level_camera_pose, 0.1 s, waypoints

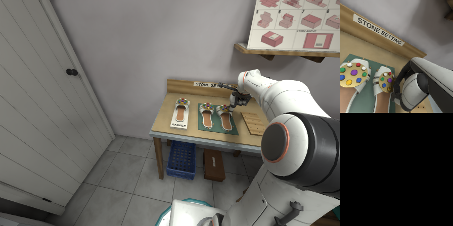R 403 465 596, 0 100 0, 54 0 84, 0, tips 23 58 154, 27 73 155, 9 64 89, -15 61 79, -31 59 72. Base. Camera 1364, 0 64 77, 100 0 0
R601616399500600500554500584000t500500500i500500500m500500500r500500500l500500500 B500500500

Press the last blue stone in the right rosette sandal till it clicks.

R601621398500600500555500584000t503512495i502491496m500500501r501501500l501500500
